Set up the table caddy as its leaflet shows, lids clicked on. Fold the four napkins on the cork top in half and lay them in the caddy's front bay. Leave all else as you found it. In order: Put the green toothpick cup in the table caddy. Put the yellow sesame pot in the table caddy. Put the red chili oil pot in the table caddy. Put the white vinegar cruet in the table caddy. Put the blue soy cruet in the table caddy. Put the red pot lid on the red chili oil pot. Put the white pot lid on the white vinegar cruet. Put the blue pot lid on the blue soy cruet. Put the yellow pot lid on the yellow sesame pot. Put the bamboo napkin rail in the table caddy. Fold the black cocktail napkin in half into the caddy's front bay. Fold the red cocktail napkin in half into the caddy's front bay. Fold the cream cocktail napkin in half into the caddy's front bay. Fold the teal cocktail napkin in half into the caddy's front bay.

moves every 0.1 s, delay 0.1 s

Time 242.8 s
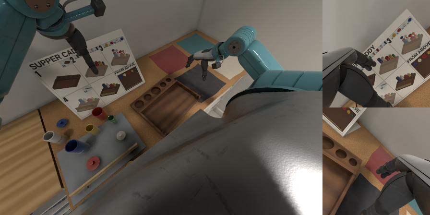C561 R544601353500600500439500579096t515488623i521606624m504606625e607577286 L441558321500600500561500421096t515512623i521394624m504394625e412546256 E462561

hold
E510498
E535491
E568483
E597476
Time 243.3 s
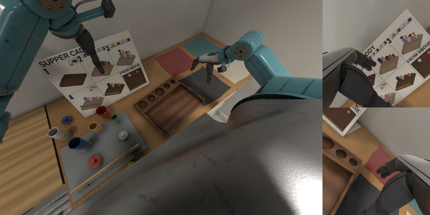C559 R560601346500600500450500586096t515488623i521606624m504606625e614577271 L453559327500600500550500414096t515512623i521394624m504394625e416547266 E469559

E611473
E606474
E582480
E549488
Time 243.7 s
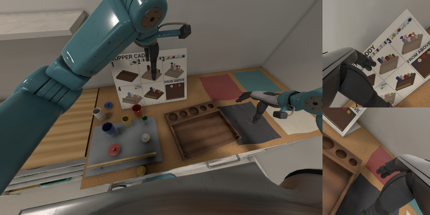C554 R601603310500600500489500599096t515488623i521606624m504606625e621580220 L496561336500600500511500401096t515512623i521394624m504394625e438549295 E493554

hold
hold
hold
hold
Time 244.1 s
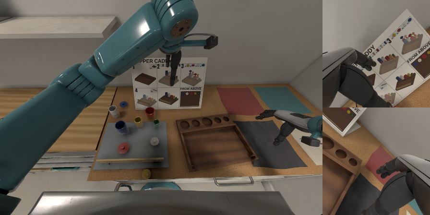C552 R611604296500600500501500600096t515488623i521606624m504606625e619580205 L509562335500600500499500400096t515512623i521394624m504394625e446550302 E500552

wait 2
B498499500
B491494500
B479486500
B467477500
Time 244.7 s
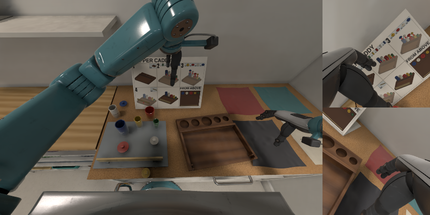C552 R611604296501600499501501600096t515488623i521606624m504606625e620580204 L509562335500600500499500400096t515512623i521394624m504394625e447549301 E500552

B459472500
B456470501
B458472501
B465476500
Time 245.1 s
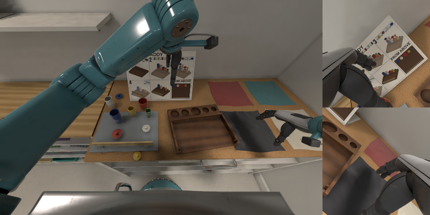C552 R611604297500600500501500600096t515488623i521606624m504606625e617580208 L509562335500600500499500400096t515512623i521394624m504394625e444550304 E500552

B476483500
B488492500
hold
hold
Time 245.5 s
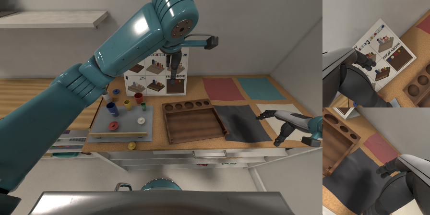C552 R610604297500600500501500600096t515488623i521606624m504606625e619580205 L509562335500600500499500400096t515512623i521394624m504394625e446550302 E500552

hold
hold
hold
hold
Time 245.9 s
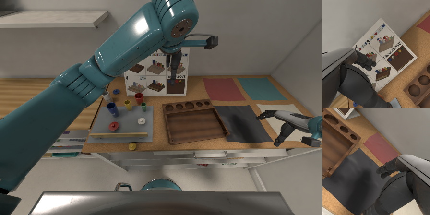C552 R610604296500600500501500600096t515488623i521606624m504606625e619580205 L509562335500600500499500400096t515512623i521394624m504394625e446550302 E500552

R496500502t500501500i500499500m500499500 L496501501t500499500i500501500m500501500
R492500503500499500500t500506501i500494501m500493500 L491502500500501500500t500494501i500506501m500507500e488498501
R485499506t500511501i500489501m500488500 L484504501t500489501i500511501m500512500e478495502
R480499508500498500500t500515501i500486501m500488500 L479505501500502500500t500486501i500514501m500512500e472494501
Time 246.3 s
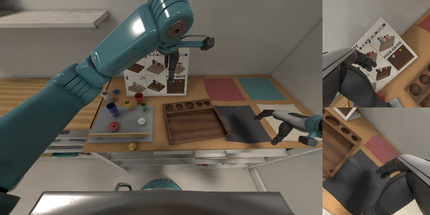C552 R608604297500600500500500600095t515492624i521601625m504602625e619580206 L507562335500600500499500400095t515508624i521399625m504398625e444550302 E500552

R473499510500498500500t500513500i500488500m500488500 L473506502500502500500t500497500i500502500m500499500e465492500
R469498513500498500500t500512500i500489500m500488500 L467507502500502500500t500489501i500506501m500503500e457491497
R464498515500497500500t500504500i500499500m500498500 L462509503499503500500t500498500i500501500e453490494
R461497516500496501500t501516499i500491499m500495499 L460509503499503500500t500497500i500503500e453495490
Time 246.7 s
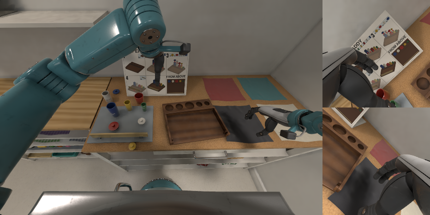C552 R596603302501600500497500600063t515508624i521586626m504587625e622578213 L494565336500600501496501400075t515497625i521408626m504405625e429546302 E500552

R460498515500497501500t500503500i500496500m500496500 L459509503500503500500i500501499m500505500e456503487
R461498515501497500500t500509500i500494500m500495500 L459509502500503500500t500492500i500504500m500503500
R461498515501497500500t499496500i500501500e494508540 L459510503499503500500t501479499i500512500m500507500
R461498516500497501500i500501500m500499500 L459510503499503500500t500498500i500502500m500502500
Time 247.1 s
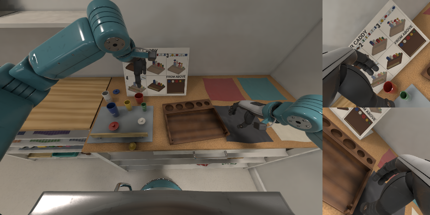C552 R578602310501600500492500600051t515516624i521581625m504583625e625575233 L475570338500600500490500400061t516488625i521414626m504411625e406548295 E500552

R460498516500496501500 L459509503500503500500t499508500i500496500m500499500
R460498516500496501500t500498500 L459509503500503500500t499513500m500498500
R460498516500497500500 L459510503500503500500
R461498516500497500500 L459510503500503500500
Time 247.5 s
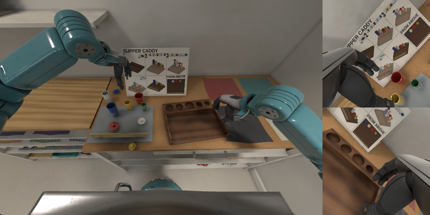C552 R561602317500600500488501599055t515512624i521582625m504582625e615584250 L457574339500600500486500401069t515495625i521411626m504411625e391551285 E500552

R461497515501496500500 L459510503500503500500
R461497515 L460509502500503500500
R464498514500497500500 L463508502500503500500
R468499513500497501500 L466508503500503500500
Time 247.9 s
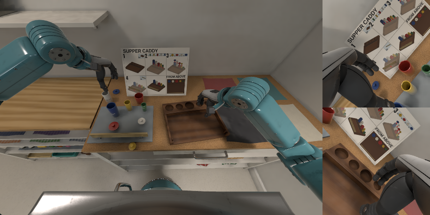C552 R545601323501600500483500599055t515512624i521582625m504582625e601589264 L441578340500600500481500402070t515496625i521410626m504411625e380552274 E500552

R474499510500498501500 L472507502
R479499508500498500500 L479505501500501500500
R486499506 L486503501500501500500
R492500504 L491502501
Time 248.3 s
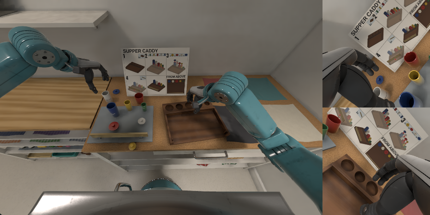C552 R536600327501600499480501598055t515512624i521582625m504582625e594590271 L431580341500600500479500402070t515496625i521410626m504411625e376551267 E500552

R496500501 L496501500
hold
L500500500
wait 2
B505500500
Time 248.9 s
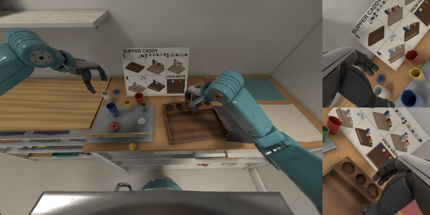C552 R534600327500600500480500598055t515512624i521582625m504582625e593590271 L430580341500600500479500402070t515496625i521410626m504411625e375551267 E500552

B516500500
B527500499
B529500499
B520500500
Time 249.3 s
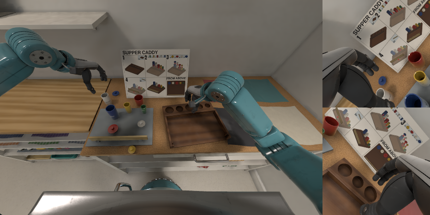C552 R535600327500600500480500598055t515512624i521582625m504582625e593590272 L430580341500600500479500402070t515496625i521410626m504411625e375551267 E500552

hold
hold
hold
hold
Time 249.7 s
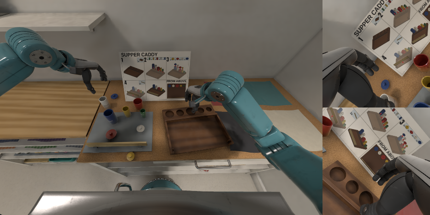C552 R535600328500600500480500598055t515512624i521582625m504582625e593590272 L430580341500600500479500402070t515496625i521410626m504411625e375551267 E500552

hold
hold
R500499500
hold
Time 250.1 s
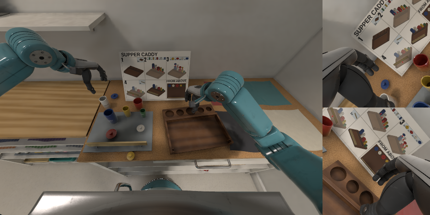C552 R535600327500600500480500598055t515512624i521582625m504582625e593590272 L430580341500600500479500402070t515496625i521410626m504411625e375551267 E500552

hold
hold
R496500500t500503500i500497500m500497500 L497501500
R491501501500499500500t500504500i500498500m500499500 L494501500500501500500
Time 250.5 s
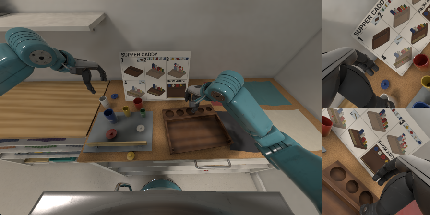C552 R534600328500600500480500598054t515512624i521581625m504582625e592590272 L429580341500600500479500402070t515496625i521410626m504411625e375551266 E500552

R484502503t501512499i500492499m500496499 L489502500500502500500
R478502504500498500500t500501500i500499500m500499500 L486503501500502500500
R471503504500498500500t500508499i500494499m500496499 L481505501500503500500
R466504505500497500500t500496501i500502501m500499501 L477506501500503500500
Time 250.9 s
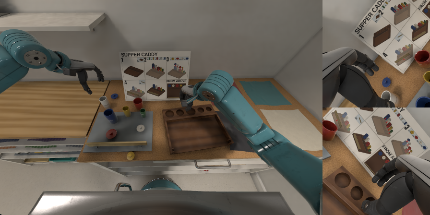C552 R527601329501600499478501598045t515519624i521577625m504579625e588590274 L425581341500600500476500403070t515496625i521410626m504411625e374551264 E500552

R461504505500497500500i500502500 L474506500500504500500
R458504506500497500500 L473506500500504500500
R457505506501497500500i500501500e471495513 L472507500500504500500
R457505506501496501500e477488516 L472506501500504500500
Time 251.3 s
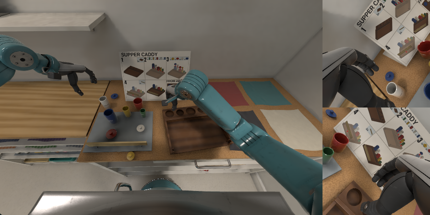C552 R508603332501600499474501596047t515516625i521578625m504578626e572589281 L412585341500600500470500405070t515496625i521410626m504411625e370550256 E500552

R457504506500496501500e480482519 L472506501500505500500
R458505506500497501500e476484516 L472507501500505500500
R458507506500497500500 L472507501500504500500
R459509506500496500500 L472506500500504500500
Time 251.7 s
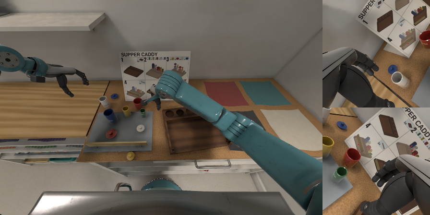C552 R492605334501600499469501595048t515516625i521578625m504578626e565584287 L402587342500600500464500407070t515496625i521410626m504411625e368549253 E500552

R464512505 L474506500500504500500
R470515504 L477505501500503500500
R476516503e484496501 L481505501500502500500
R482514502e491492504 L485504500500502500500
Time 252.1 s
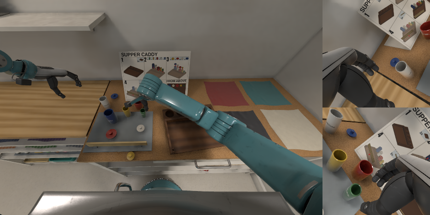C552 R476611336501600499467501594048t515516625i521578625m504578626e550582288 L390590342500600500459500409070t515496625i521410626m504411625e368549251 E500552

R488510502e496493504 L490502500
R493507501e498495503 L494501500500501500500
hold
L499500500
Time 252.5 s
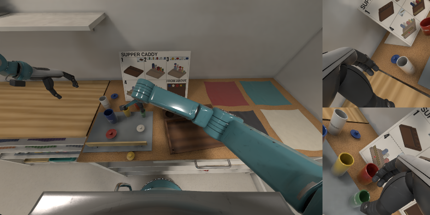C552 R473615337501600499467501594048t515516625i521578625m504578626e549580289 L387590342501600500457500410070t515496625i521410626m504411625e367549251 E500552

hold
R500500500
hold
R500502500
R500506500e502499501
R500512500e504497502
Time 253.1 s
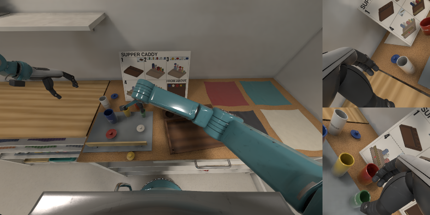C552 R472615337501600499467501594048t515516625i521578625m504578626e549579289 L387590342501600500457500410070t515496625i521410626m504411625e367549251 E500552

R500516501e505497502
R500520501500500501500e505497502
R500520500e504499501
R500516500e502502499
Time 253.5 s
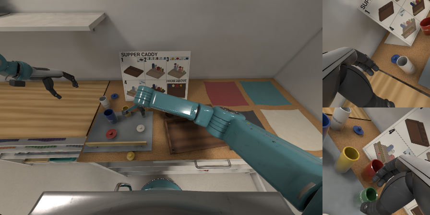C552 R472624337500600500467500594048t515516625i521578625m504578626e550578290 L387590342500600500457500410070t515496625i521410626m504411625e367549251 E500552

R500511500e501503498
R500506500
R500503500
R500501500
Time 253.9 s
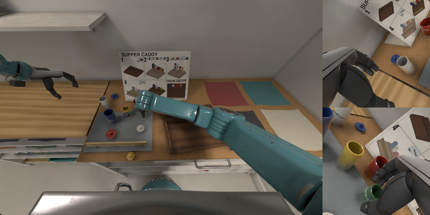C552 R472627337500600500466500594048t515516625i521578625m504578626e550579290 L387590342501600500457500410070t515496625i521410626m504411625e367549251 E500552

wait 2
Rt500506500i500495500m500494500
hold
Rt500506500i500495500m500494500
Rt500506500i500495500m500494500
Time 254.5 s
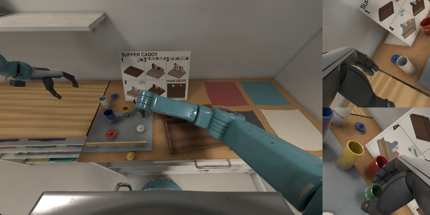C552 R472627337500600500466500594040t515520625i521575625m504574626e550579290 L387590342501600500457500410070t515496625i521410626m504411625e367549251 E500552

Rt500506500i500495500m500494500
Rt500505500i500495500m500494500
Rt500506500i500495500m500497500
Rt499501499i500495500m500500499
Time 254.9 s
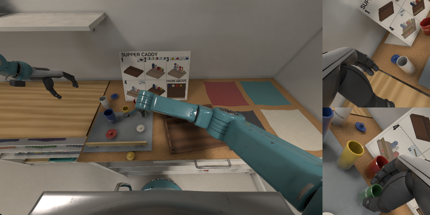C552 R472627337500600500466500594029t516525625i521569625m504568626e550579290 L387590342501600500457500410070t515496625i521410626m504411625e367549251 E500552

Ri500495500m500500499
Rt500506499i500498500m500497499
Rt501512498i500497499m500495499
Rt501514497i500496498m500495499
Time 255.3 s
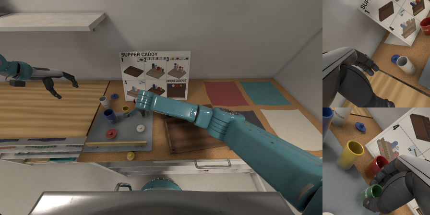C552 R472627337500600500466500594027t515525625i521565626m504568625e550579290 L387590342501600500457500410070t515496625i521410626m504411625e367549251 E500552

Ri500495498
Rt501511497m500494498
Ri499494498
hold
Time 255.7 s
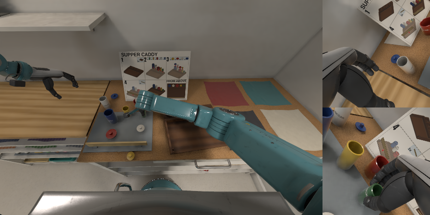C552 R472627337500600500466500594025t516527625i521566625m504568626e550579290 L387590342501600500457500410070t515496625i521410626m504411625e367549251 E500552

hold
R500495500
R500490500
R500482500
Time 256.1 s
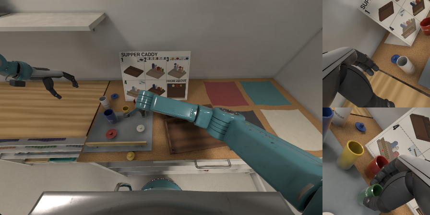C552 R472626337500600500467500594025t516527625i521566625m504568626e550579290 L387590342501600500457500410070t515496625i521410626m504411625e367549251 E500552

R501476500
R507471501
R515470501
R528478503
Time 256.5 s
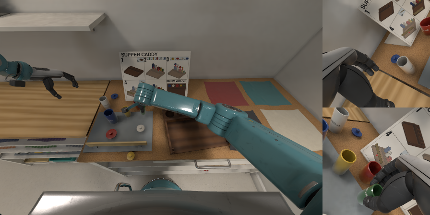C552 R474617337500600500466500594025t516527625i521566625m504568626e552576292 L387590342501600500457500410070t515496625i521410626m504411625e368549251 E500552

R539489504500500500500e537497502
R545496505t499512497i500494499e543499499
R547499504e543500496
R546501504500500500500t499511498e542500492
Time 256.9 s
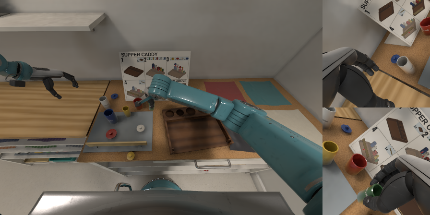C552 R488610339499600500467499594025t516527625i521566625m504568626e566574293 L387590342501600500457500410070t515496625i521410626m504411625e367549251 E500552

R546500504e541498490
R546500504500500499500
R546501504
R546500505
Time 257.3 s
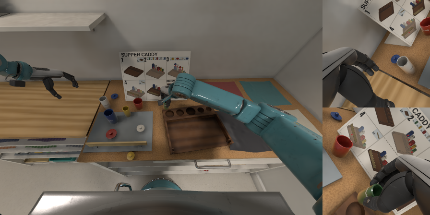C552 R508610340500600501466499594025t515527625i521565625m504568626e584574289 L387590342501600500457500410070t515496625i521410626m504411625e367549251 E500552

R547500505500500500500
R547500504
R546500504
R546500504e532488481
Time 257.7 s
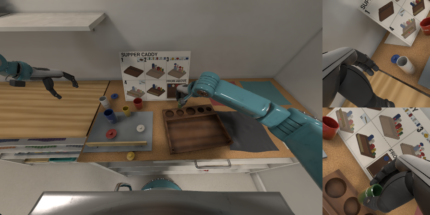C552 R528611342500600501466499594025t515527625i521565625m504568626e599572281 L387590342501600500457500410070t515496625i521410626m504411625e367549251 E500552

R546501504e530487480
R547500505e527488479
R547500505e524488479
R546500504e523488479
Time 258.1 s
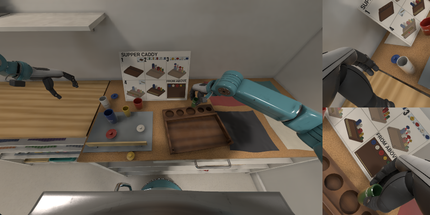C552 R548611344500600501466499594025t515527625i521565625m504568626e612567273 L387590342501600500457500410070t515496625i521410626m504411625e367549251 E500552

R545501504501500500500t501513496
R540506504t501512497
R532512503
R519519502t500512497i500493498
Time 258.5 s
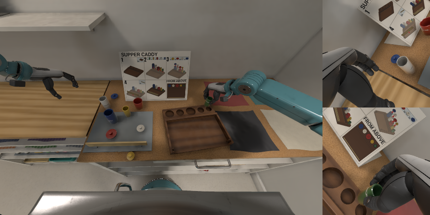C552 R568612345500600502466498594024t516527625i521566625m504568626e621563263 L387590342501600500457500410070t515496625i521410626m504411625e367549251 E500552

R507521501t500511497i500494498
R500517500
R500510500
R500505500
